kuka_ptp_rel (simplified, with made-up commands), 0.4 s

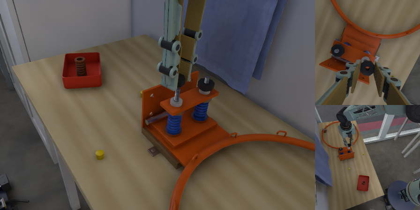R joints -45 50 75 0 56 -149, 687 663 202, -1 -1 -100, 26 -97 1, 34. Torso joints 160. Camera 1007 358 465, -61 50 -62, 60 80 5

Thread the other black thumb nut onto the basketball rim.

PTP_REL {A1 -0.26, A2 0.74, A3 -1.01, A4 -0.12, A5 0.40, A6 -13.18}
GRIP(28.4)
